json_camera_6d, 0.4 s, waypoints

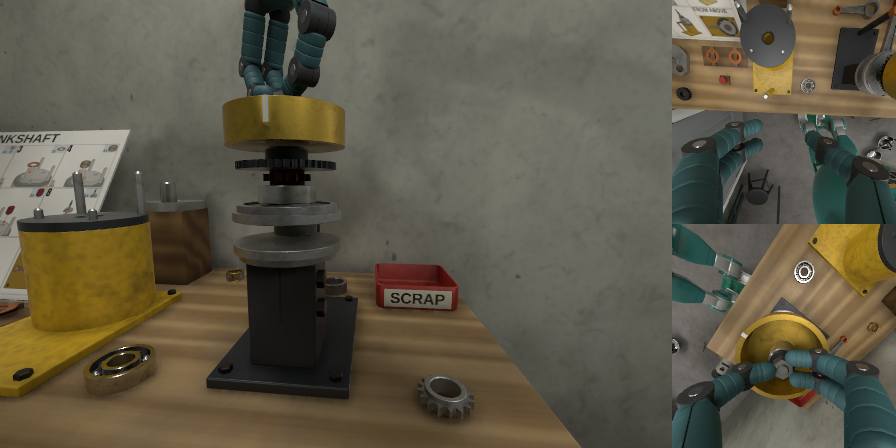R -45 -104 256, -1 99 15, -57 -12 81, 10, tips 0 -16 129, 12 9 131, -12 12 131. L -279 -169 189, 0 99 14, 99 2 -12, 45, tips 0 32 145, 12 -31 146, -12 -31 146. Base. Head -5 8. Camera 171, 0 -99 -14
{"right": {"position": [-0.045, -0.104, 0.256], "rotation": [-0.823, 0.080, -0.563, -0.569, -0.124, 0.813], "gripper": 0.010, "thumb": [0.000, -0.016, 0.129], "index": [0.012, 0.009, 0.131], "middle": [-0.012, 0.012, 0.131]}, "left": {"position": [-0.279, -0.169, 0.189], "rotation": [0.119, -0.140, 0.983, 0.993, 0.017, -0.117], "gripper": 0.045, "thumb": [0.000, 0.032, 0.145], "index": [0.012, -0.031, 0.146], "middle": [-0.012, -0.031, 0.146]}, "base": [0.000, 0.000, 0.000], "head": [-0.086, 0.138]}

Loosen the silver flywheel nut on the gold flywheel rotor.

{"right": {"position": [-0.046, -0.103, 0.256], "rotation": [-0.428, 0.134, -0.894, -0.904, -0.066, 0.423], "gripper": 0.000, "thumb": [0.000, 0.005, 0.114], "index": [0.012, -0.009, 0.118], "middle": [-0.012, -0.009, 0.117]}, "left": {"position": [-0.279, -0.169, 0.189], "rotation": [0.119, -0.140, 0.983, 0.993, 0.016, -0.117], "gripper": 0.046, "thumb": [0.000, 0.032, 0.145], "index": [0.012, -0.031, 0.146], "middle": [-0.012, -0.031, 0.146]}, "base": [0.000, 0.000, 0.000], "head": [-0.086, 0.138]}
